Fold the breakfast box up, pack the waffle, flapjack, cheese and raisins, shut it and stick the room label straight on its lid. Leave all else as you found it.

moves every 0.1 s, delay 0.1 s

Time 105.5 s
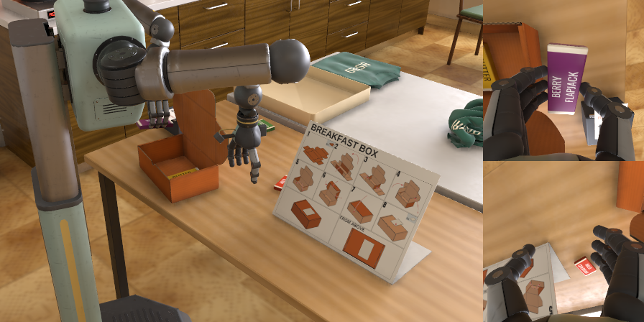C530 R503715609498600499461500592086t500447645i523551646m500550646r477551646e522609546 L426719693489599493455501589045t500533645i523470646m500470646r477469647e385622744

R509499506501502499500 L506500488499498500500
R511499507500502499500e500497507 L508500488500498500500e518510499
R511499507500503499500e500496508 L508499488500498500500e514521498
R510498508 L506500487500498501500e511529498
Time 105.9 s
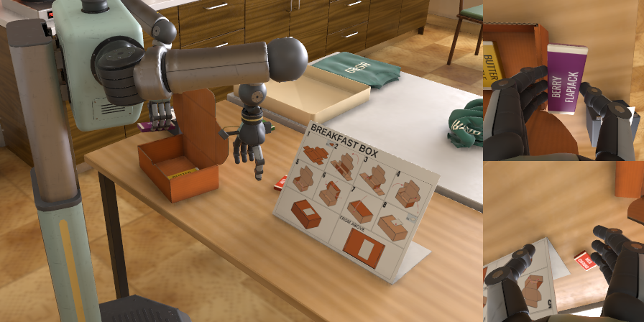C530 R506714612498600500464499593086t500447645i523551646m500550646r477551646e522609547 L428719689490599493452502588045t500533645i523470646m500470646r477469647e390623744

R515497519500505500500 L512501476500497500500e531527495
R524497535500508499500 L521501459500496500500e562518491
R530498542500502499500 L528500450501497499500e583506484
R532498543500492499500 L530501447502499498500e592494475
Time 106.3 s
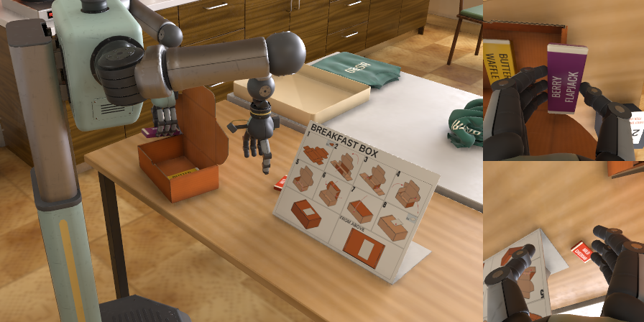C530 R515713624500600500471500596086t500447645i523551646m500550646r477551646e521608560 L436719675489599492448501585045t500533645i523470646m500470646r477469647e415634740

R528499532500483499500 L528502448502500497500e590482464
R522498522499476499500 L526502448502500496500e586472453
R518499514499472499500 L522512454503500495500e572481449
R516500512500471499500 L517527464503500494500e549506453
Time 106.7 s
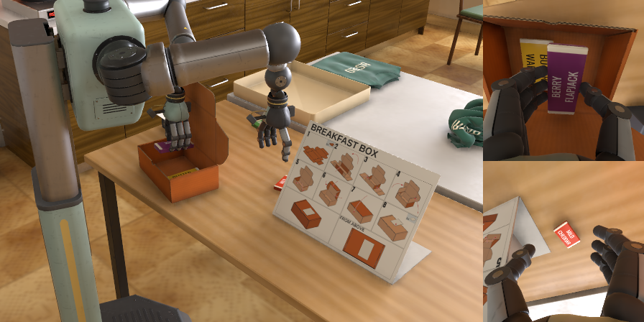C530 R526714636500600498450501587086t500447645i523551646m500550646r477551646e519608570 L447721656493600495448501585045t500533645i523470646m500470646r477469647e444627727

R514508510499472499500e495506518 L510536477502500495500
R513516510499475499500 L504537491501500497500
R508524507499483499500 L500531500500500498500
R504528503500492499500 L498522500
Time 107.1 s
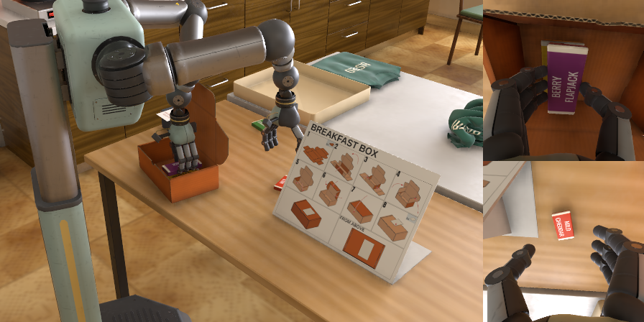C530 R533717641502600498420503560086t500447645i523551646m500550646r477551646e517609578 L453735646499600499448500585045t500533645i523470646m500470646r477469647e458634713

R500520499 L498510499
R499509498 L498503498
hold
hold
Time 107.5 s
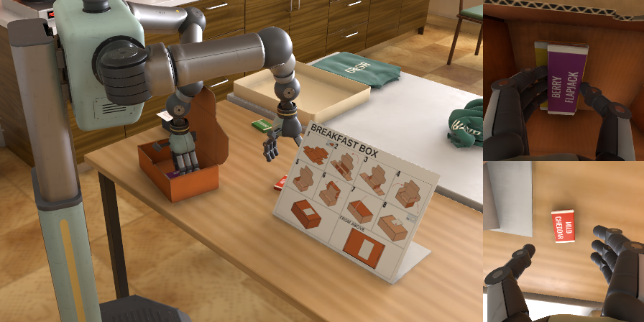C530 R534726642503600498416503554086t500447645i523551646m500550646r477551646e516614581 L453741646500600499448501585045t500533645i523470646m500470646r477469647e457639713

R498514498500499500500t500502500i500498500m500499500r500499500 Lt500488497i500507498m500506499
R498530497t500505500i500495500m500495500r500495500 L500499500t500495499i500503500m500503500r500503500
R498538497t500509500i500492500m500492500r500492500 Lt500501500i500500501m500499500r500499500
R500536498t500511500i500490500m500490500r500490500 L500497499i500499500
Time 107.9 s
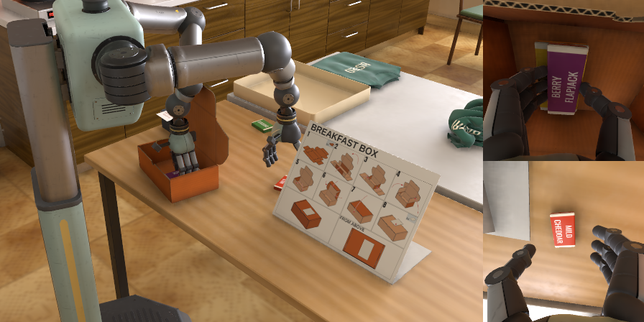C530 R534734642503600498415503553081t500450645i523548646m500548646r477548646e516622582 L453741646501600499448501585046t500533645i523469647m500469647r477469647e457639713

R498531499t500509500i500489500m500489500r500489500 L499488499t500501500m500499500r500499500
R498522499t500507500i500488500m500488500r500488500 L499476499500500501500i500499499m500499500r500499500
R499511498500500499500t500506500i500489500m500488500r500488500 L499466499499500502500t500502500i500498500m500498500r500498500
Rt500507500i500495500m500495500r500495500 L499462500t500505500i500494500m500495500r500495500e502468505
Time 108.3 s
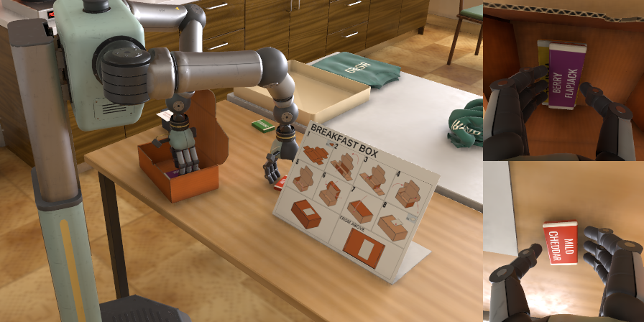C530 R534746642503600498415503553058t500459645i523535646m500535646r477535646e514629584 L453734646500600499448501585049t500534645i523468646m500468647r477468647e457633714

Rt500509500i500496500m500496500r500495500e498497503 L499468500500500502500t500508500i500491500m500491500r500492500
Rt500502500i500499500m500499500r500499500 L500476500t500510500i500489500m500489500r500489500e502475501
Rt500506499i500496500m500496500r500496500 L500487499t500511500i500490500m500490500r500489500e501486501
Rt500510498i500494499m500493499r500494499 Li500493500m500493500e501493501
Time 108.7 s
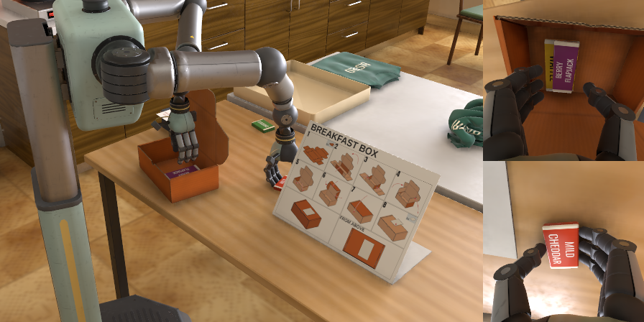C530 R534746641503600498415504553048t500465645i523531646m500531646r477531646e514628585 L453722646498600498448501585063t500541645i523460647m500460647r477460647e458623714

Rt500512498i500493499m500493499r500493499
Rt500513498i500492499m500492499r500492499
hold
R499497500t500513497
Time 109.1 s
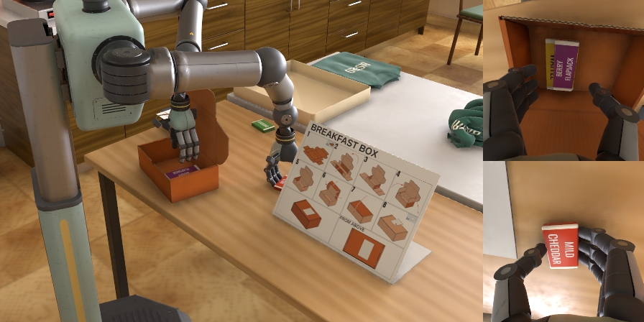C530 R534746642503600498415504553046t500466645i523529647m500529647r477529647e514628585 L453721646498600498448501585078t500549645i523453647m500453647r477453647e459622714

R500485500
R500475499
R499480499
hold
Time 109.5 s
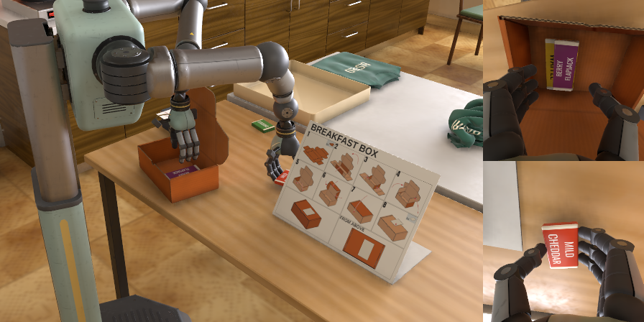C530 R534739642503600498415504553045t500466645i523529647m500529647r477529647e515623583 L453721646498600498448500585078t500549645i523453647m500453647r477453647e459622714

R499498499
hold
hold
hold
L499500500
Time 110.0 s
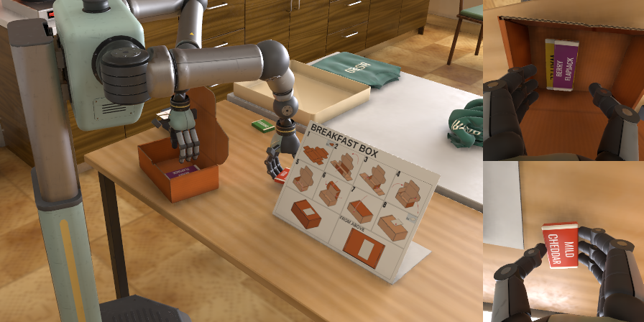C530 R534739642503600498415504553045t500466645i523529647m500529647r477529647e515623583 L453721646498600498448500585078t500549645i523453647m500453647r477453647e459622714

hold
hold
hold
R499481499 L490498515498500502500t500502500i500498500m500498500r500498500
R499462499 L480496532497500504500
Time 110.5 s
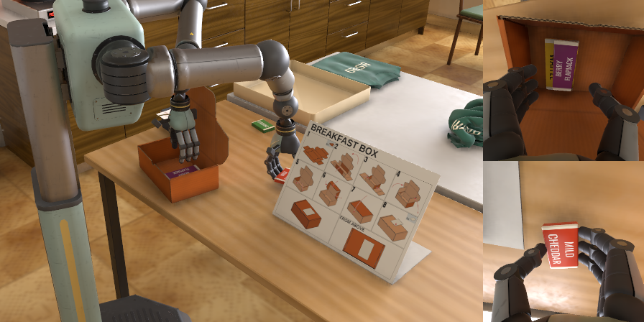C530 R534739642503600498415504553045t500466645i523529647m500529647r477529647e515623583 L453721646498600498448501585078t500549645i523453647m500453647r477453647e459622714

R497449500500503500500 L473495545497500504500t500501500r500499500
R494449498500506500500 L471496548498500504500
R494464496501509500500 L477497537498500503500
R494484495501510501500 L485498523
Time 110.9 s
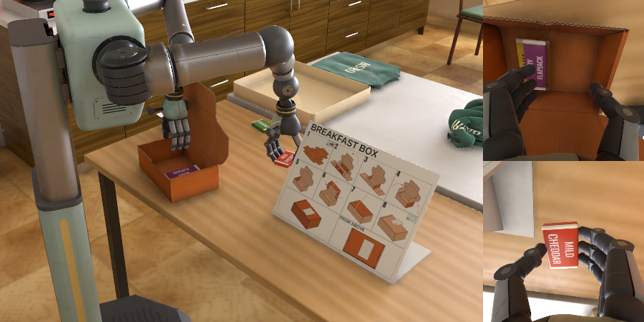C530 R533721641503600498418504557045t500466645i523529647m500529647r477529647e517611578 L443720664492599494448501585080t500550645i523452647m500452647r477452647e435620733

R496493494500510501500 L490499517e468503513
R496494494500510501500 L492499515500500501500e463522511
R494493495500510500500e501496496 L490499517e456532510
R492494496500511500500e501497496 L487499520500501501500e454532507
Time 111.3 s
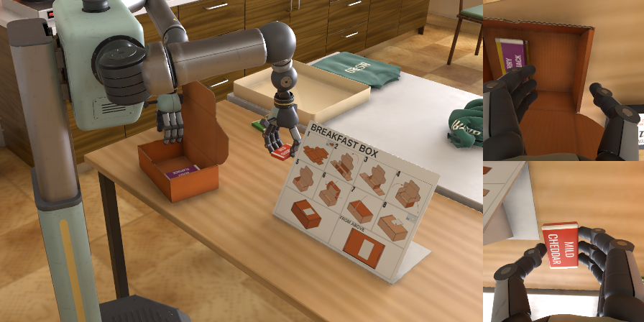C530 R531716639502600499427502569045t500466645i523529647m500529647r477529647e518609575 L438719673490599492448502585080t500550645i523452647m500452647r477452647e417624741

R491495495501511500500 L487499521501502500500e458521505
R492498494501512501500 L487499521501502500500e463505504
R493498493501512501500 L488498520501502499500e467492503
R493498493501512500500 L488499521500503499500e469486501
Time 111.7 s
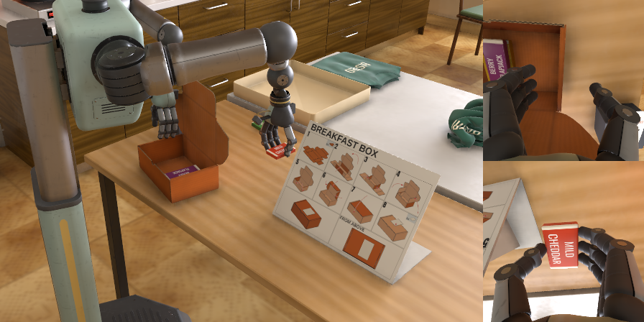C530 R527714638501600499440502580045t500466645i523529647m500529647r477529647e519609572 L432719683489599492450501586080t500550645i523452647m500452647r477452647e398632743

R487498487501517500500 L482499530500506499500e454483500
R479498479501523501500 L475498543500509498500
R473499468501518501500 L474497550500512497500
R470500457501509501500 L479497553500515497500
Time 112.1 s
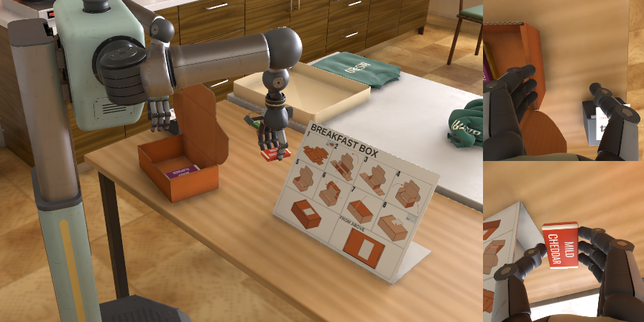C530 R522714633500600500463500593045t500466645i523529647m500529647r477529647e521610565 L424719697490599493457502590080t500550645i523452647m500452647r477452647e376625743

R467501452500500501500 L499497551501519497500
R465503453500492501500e501499465 L522497547501523496500
R460505459499489502500e500498475 L539497544502526496500
R455504469499489503500 L545497537502526496500
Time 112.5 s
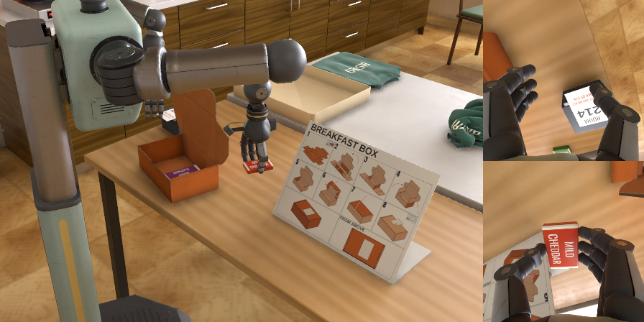C530 R506715611499600501464499593045t500466645i523529647m500529647r477529647e522611545 L425718722494600495488504599080t500550645i523452647m500452647r477452647e365621740

R448504477498490503500 L548498534502526496500
R446503487498491503500 L547498530502524496500
R449503507499493502500 L551497525502523497500
R456503527500496501500e497506554 L555498519502521497500e550505506
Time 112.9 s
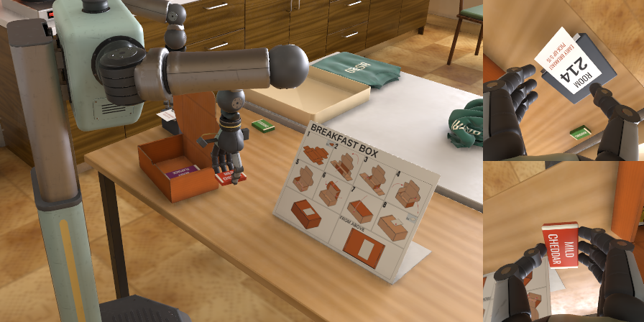C530 R484716603495600498451500587045t500466645i523529647m500529647r477529647e523614551 L446717737499600498526502597080t500550645i523452647m500452647r477452647e381624743

R463502542501498500500 L558500511501519498500
R467501548501499499500 L559500506502517498500
R469500548501500499500e481498561 L558501501502515498500e557498495
R469500548502500499500e477490558 L558500499502514498500e558490491
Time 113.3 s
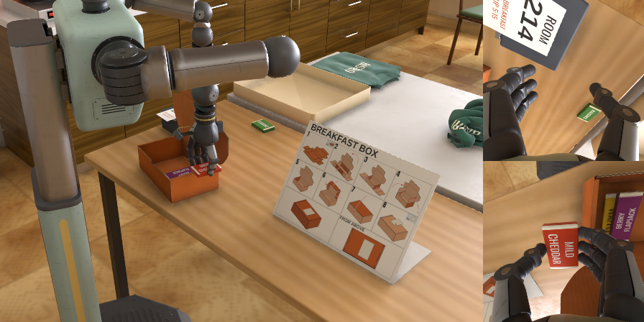C530 R467718622496600498448500586045t500466645i523529647m500529647r477529647e517615579 L472717742501600500552500586080t500550645i523452647m500452647r477452647e405625743

R469500548503500500500e475495552 L558499499502515499500e560490487
R469500548503500500500 L559500499502515499500e562492481
R470500548503500500500 L559500500502514498500e559494477
R470500548503500500500 L558500500502514498500
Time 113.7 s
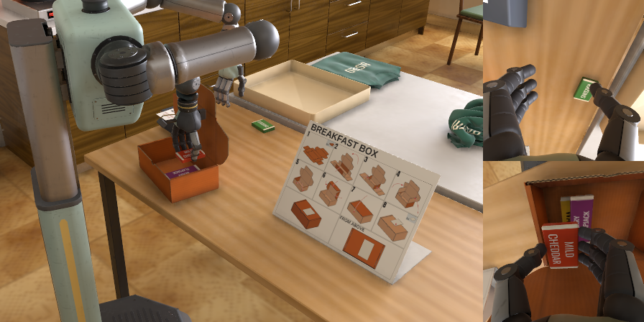C530 R454718643496600501448498586045t500466645i523529647m500529647r477529647e505615600 L498718742503600501569498572080t500550645i523452647m500452647r477452647e431621736

R471504546503500500500 L550511500501513499500
R471512544503500500500 L542525499501511499500
R481529529e479536518 L525532499501506499500
R492546512e489553505 L508532499501502499500
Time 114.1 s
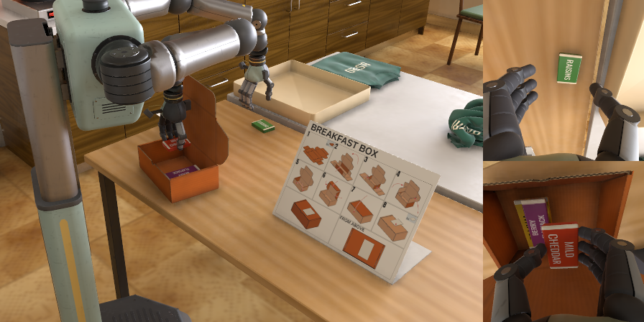C530 R442722663496600504448495585045t500466645i523529647m500529647r477529647e492624614 L519725743504600501581496558080t500550645i523452647m500452647r477452647e451627722

R498549500e494551497 L499522499
R499542497e495539495 L498508498
R500530497e496527495
R500521497e497522495
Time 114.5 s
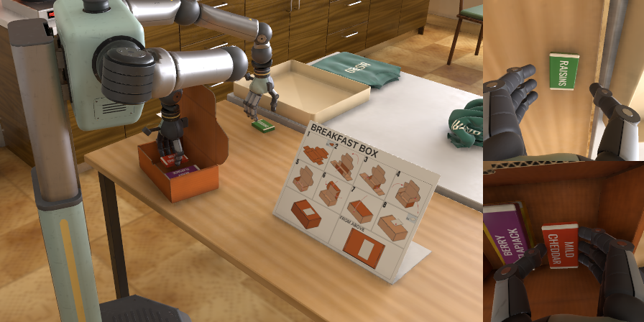C530 R441742665496600504449494586045t500466645i523529647m500529647r477529647e490641612 L520733743505600502582495558080t500550645i523452647m500452647r477452647e452631720

R500511498e499514496
R500503498e500506498
Rt500512498m500491498r500492498
hold
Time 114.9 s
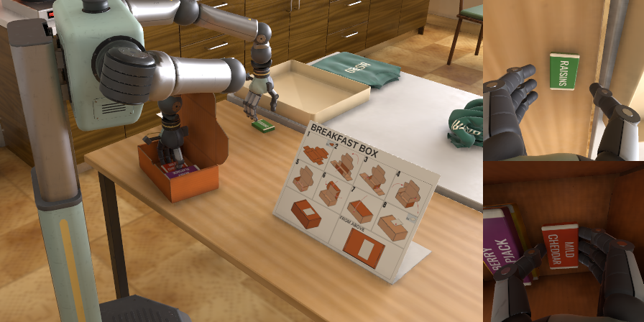C530 R441745665496600505449494586045t500466644i523529647m500529647r477529647e489645611 L520733743505600502581495558080t500550645i523452647m500452647r477452647e451631720

Rt500510498i500493498m500493498r500493498 L499500498t500499500i500501500m500501500
Rt500504499i500497499m500497499r500497499 L499511497t500495500i500504500m500504500r500504500
R500499498t500500499i500501500m500501500r500501500 L498525497t500492500i500508500m500508500r500507500
Rt500499500 L498530497t500489500i500510500m500510500r500510500
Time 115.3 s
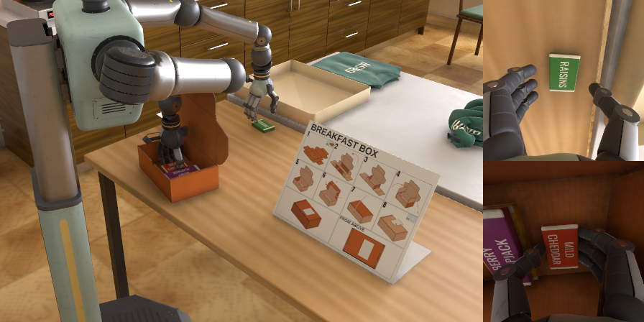C530 R440745665496600505449494586047t500465644i523529646m500529647r477529647e489645611 L520738743505600502581495558073t500546645i523455647m500455647r477455647e453635718

R501498498i500501500m500501500r500501500 L499526497i500511500m500511500r500511500
R501485498i500501500m500501500r500501500 L498515498t500493500i500510500m500511500r500511500
R501468498t500498500i500503500m500503500r500503500 Li500505500m500505500r500505500
R500453498t500495500i500507500m500507500r500507500e510473500 Lt500495500i500504500m500504500r500505500
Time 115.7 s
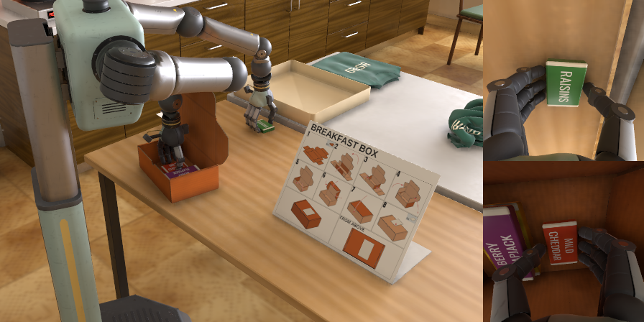C530 R441739664496600505449494586050t500464644i523531647m500531647r477531647e491642611 L520746742505600502581495558054t500538645i523466647m500466647r477466647e455640715

R502446496i500507500m500507500r500507500e510456503 Lt500499500i500501500m500501500r500501500
R509452485t500497501e515447497 L499501499t500494498i500503499m500503499r500503499
R517465470499500500500t500500501e523459483 L499499499t500489498i500506499m500506499r500506499
R525479458498500500500 L497485498t500487497i500507499m500508499r500507499
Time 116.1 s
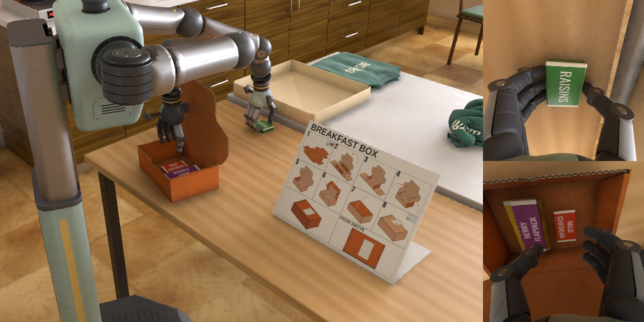C530 R444721660497600505448494585060t500460645i523537647m500537647r477537647e495627611 L520746742504600502581495558052t500536645i523467646m500467646r477467647e455640715

R529489452497500500500 L495465497r500507499
R529494449496499500500 L489449496t500487497i500507499m500508499r500508499
R528496449497498501500 L480443494
R529497451498495501500e523474457 L479449494
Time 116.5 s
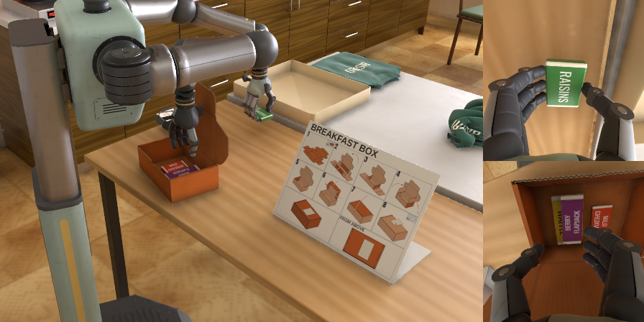C530 R458717637496600501447497585059t500461645i523538647m500538647r477538647e512620590 L516728741505600502581494558050t500536645i523467646m500468646r477468647e444627727

R531497450498492501500e520469454 L483459495
R533496450498489501500 L490476496
R533498452498488502500 L497491498500501501500
R529498459499488502500 L500498498
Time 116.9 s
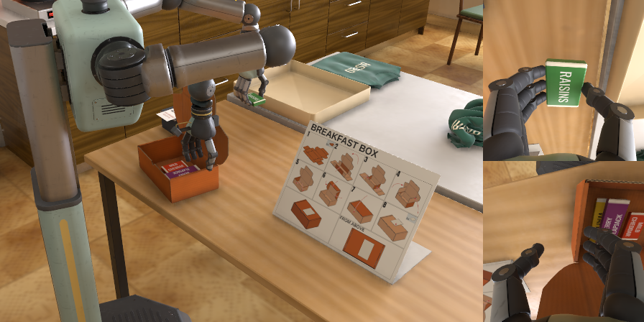C530 R470715619495600499437498577059t500461645i523538647m500538647r477538647e518611574 L511716740505600502581494558050t500536645i523467646m500468646r477468647e438621732

R521499469499490501500
R510499482499494500500
R502499494
R499499499
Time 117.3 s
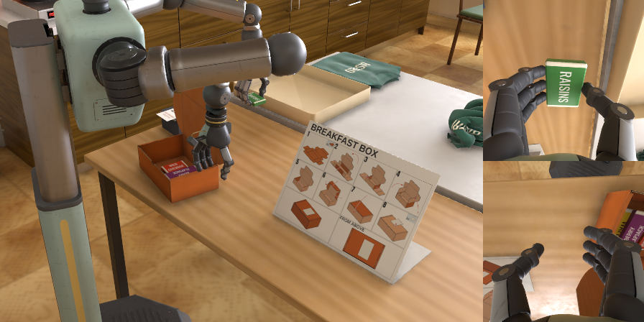C530 R478715608493600497428497569059t500461645i523538647m500538647r477538647e522610557 L511716740505600502582495557050t500536645i523467646m500468646r477468647e438621732

hold
hold
L500498498
hold
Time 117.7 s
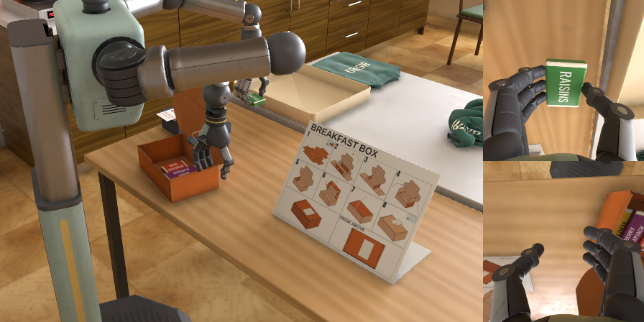C530 R478715608494600497428498569059t500461645i523538647m500538647r477538647e522609557 L511717740505600502582495557050t500536645i523467646m500468646r477468647e438621731

L500497498
hold
L500498498
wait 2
B498500500
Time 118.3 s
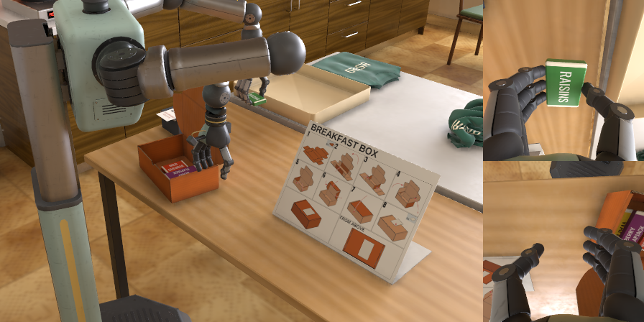C530 R478715608494600497428498569059t500461645i523538647m500538647r477538647e522609557 L511716740505600502582495557050t500536645i523467646m500468646r477468647e438621731

B490501503
B478502508
B465502512
B454503516
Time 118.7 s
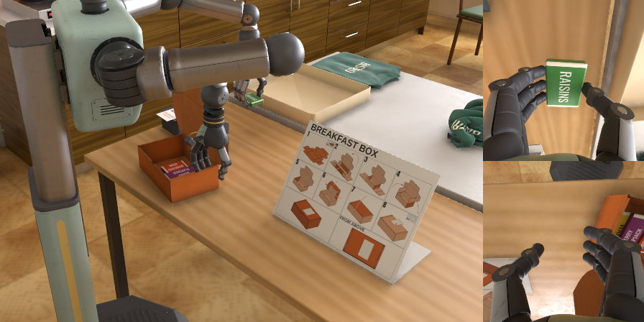C530 R473716607493600497427497568059t500461645i523538647m500538647r477538647e514609557 L504717740504600502581496558050t500536645i523468646m500468646r477468647e427621730

B446503519
B440503521
B437503522
B436504523
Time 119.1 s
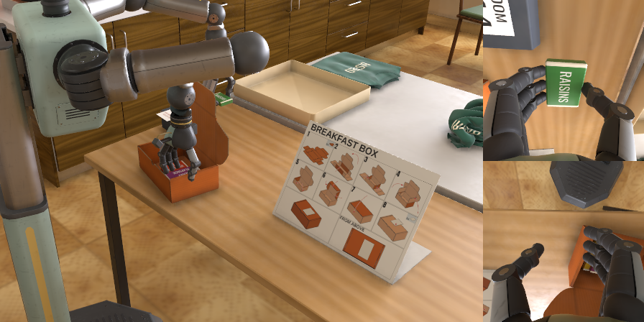C530 R451715604494600496424498564059t500461645i523538647m500538647r477538647e499609557 L476716738505600503578495562050t500536645i523468646m500468646r477468647e404621725

B440504522
B445503520
B452503517
B461502514
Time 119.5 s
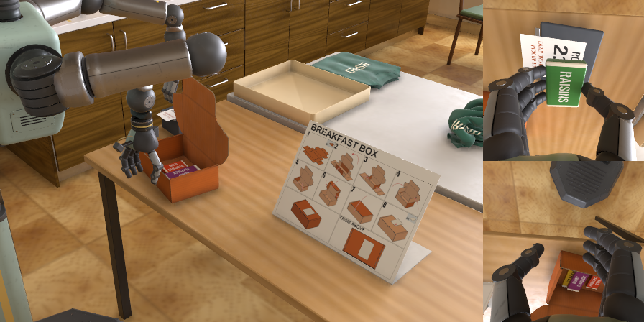C530 R423715599494600496419498559059t500461645i523538647m500538647r477538647e472610554 L438716734505600503573495568050t500536645i523468646m500468646r477468647e365621715

B473502510
B487501505
hold
hold
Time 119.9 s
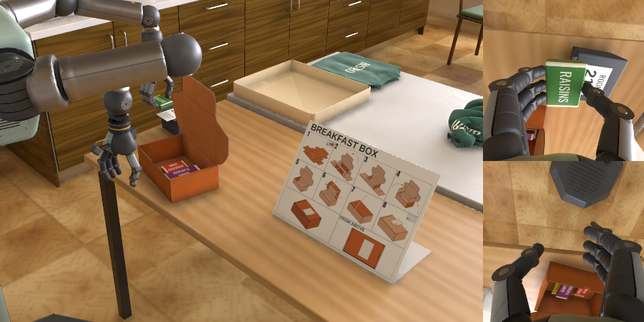C530 R414715596495600496418498557059t500461645i523538647m500538647r477538647e465610553 L425716732505600503572495570050t500536645i523468646m500468646r477468647e356621712

hold
hold
hold
hold
